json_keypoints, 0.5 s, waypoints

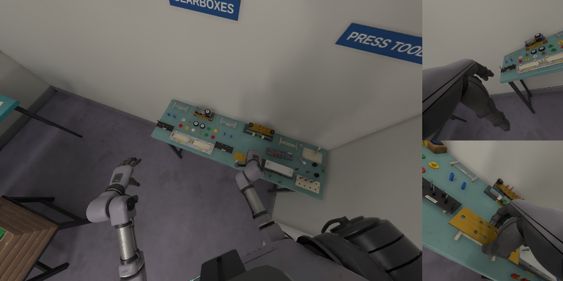R 333 -304 64, 0 -1 -100, 75 -67 0, 44, tips 15 17 125, 23 76 126, 5 76 125, -12 43 55, -28 40 51. L 435 276 231, 21 -9 -97, -94 24 -22, 96, tips 15 12 123, 26 -105 124, 5 -106 125, -16 -106 122, -40 -102 103. Base. Camera 212 -19 933, 34 -12 -93, -35 -94 0
{"right": {"points": [333.1, -302.7, 184.0, 309.0, -282.6, 63.8, 356.6, -325.1, 64.1], "thumb": [15.4, 16.8, 124.6], "index": [23.1, 75.7, 125.6], "middle": [5.0, 75.6, 125.3], "ring": [-11.8, 43.0, 55.4], "little": [-27.8, 40.3, 51.2]}, "left": {"points": [410.2, 286.9, 348.1, 380.5, 290.2, 218.2, 490.1, 262.3, 244.3], "thumb": [15.0, 12.0, 123.1], "index": [25.9, -105.4, 124.4], "middle": [5.0, -106.2, 125.3], "ring": [-16.1, -106.4, 121.7], "little": [-39.7, -102.0, 103.2]}, "base": [0.0, 0.0, 0.000]}

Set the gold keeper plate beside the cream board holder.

{"right": {"points": [332.4, -301.1, 157.1, 314.4, -285.4, 37.1, 350.9, -317.4, 37.2], "thumb": [19.2, 53.4, 113.0], "index": [21.1, 55.9, 120.8], "middle": [5.0, 57.7, 119.3], "ring": [-11.6, 42.2, 56.1], "little": [-27.6, 40.4, 51.2]}, "left": {"points": [410.5, 286.7, 348.1, 380.9, 289.9, 218.2, 490.4, 262.0, 244.3]}, "base": [0.0, 0.1, 0.000]}
